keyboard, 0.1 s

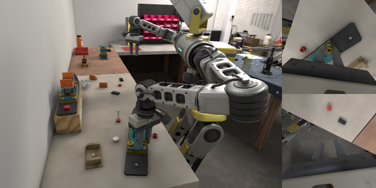R -37 303 1297, 0 100 0, -82 0 58, 34. L 27 460 568, 0 100 0, -79 0 -61, 23. Base. Camera 514, 1 42 91, 100 -3 0

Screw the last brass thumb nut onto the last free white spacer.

L> f1 e8 x23
